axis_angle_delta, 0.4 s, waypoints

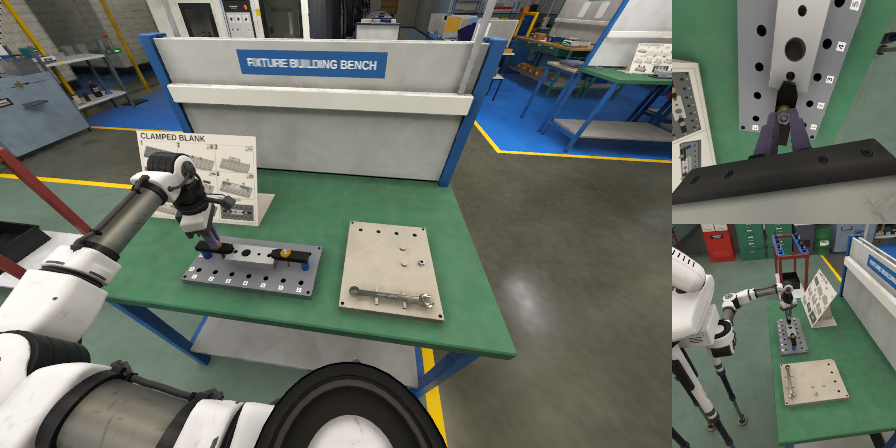R 612 402 83, 0 0 -100, -92 -39 0, 16. Base. Head 8 44. Camera 251 11 547, 71 10 -70, 14 -99 0

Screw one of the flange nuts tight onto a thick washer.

position: 0.0 0.0 0.0; rotation: 0.00 0.00 -1.00 48.0; gripper: 0.0
base: 0.0 0.0 0.0
